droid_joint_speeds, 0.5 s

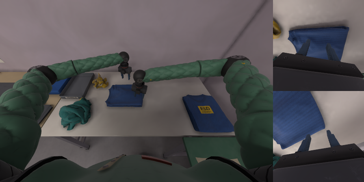R joints 83 33 -102 119 -104 79 -74, 602 -21 128, 0 0 -100, -30 -95 0, 54. L joints 75 34 -86 95 77 -86 43, 809 103 146, 0 0 -100, -30 -95 -1, 54. Torso joints 768. Base. Head 0 49. Camera 144 0 723, 65 0 -76, 0 -100 0

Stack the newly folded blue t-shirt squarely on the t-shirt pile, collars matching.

[-0.04, 0.02, 0.04, 0.01, -0.03, 0.03, 0.69, 0.54, 0.03, -0.10, -0.06, -0.04, 0.00, 0.04, -0.63, 0.54, -0.001, 0.000, 0.000, 0.000, 0.00, 0.00]
